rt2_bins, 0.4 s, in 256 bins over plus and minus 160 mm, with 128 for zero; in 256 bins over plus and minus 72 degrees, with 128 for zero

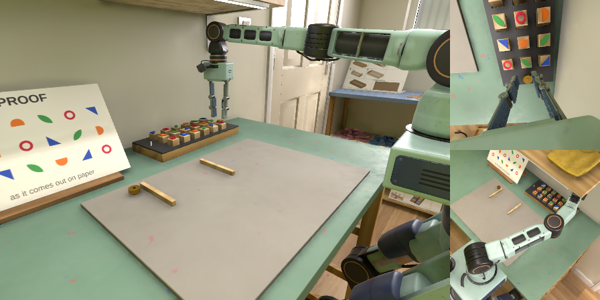R 711 -43 81, 0 0 -100, 98 21 0, 34. Base. Camera 27 672 301, 63 -69 -36, -74 -67 0

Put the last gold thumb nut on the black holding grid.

0 101 176 129 129 128 176 178 128 128 128
